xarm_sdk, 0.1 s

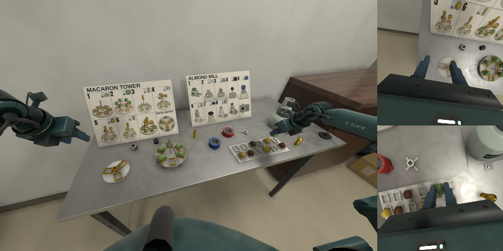R 502 -522 71, 44 4 -90, 10 -100 1, 20. L 478 315 192, 47 0 -88, 0 -100 0, 49. Base. Camera 114 -14 503, 76 -13 -63, -17 -99 0
right.set_servo_cartesian([502.5, -522.1, 71.1, 179.5, -26.2, 5.9])
right.set_gripper_position(154)
left.set_servo_cartesian([478.0, 314.9, 192.5, 179.9, -27.9, 0.0])
left.set_gripper_position(380)
base.move(0.0, 0.0, 0.0)

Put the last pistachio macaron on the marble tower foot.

right.set_servo_cartesian([497.4, -469.7, 80.0, 179.5, -26.1, 5.8])
right.set_gripper_position(146)
left.set_servo_cartesian([477.8, 314.8, 192.6, 179.9, -27.9, 0.0])
